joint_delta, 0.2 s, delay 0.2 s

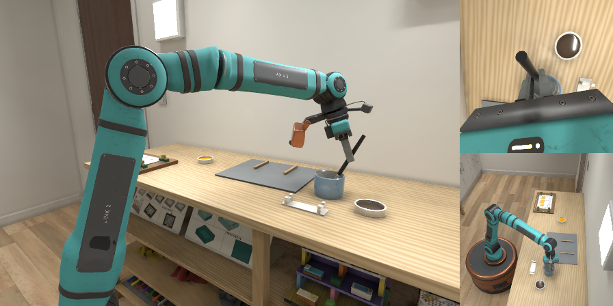R joints 12 12 86 -15 68 -132, 803 -215 971, 19 -29 -94, -83 -55 0, 11. Base. Camera 36 -621 1180, 58 78 -23, 80 -60 -2

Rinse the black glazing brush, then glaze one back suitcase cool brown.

R496490478502531495489 B500500500
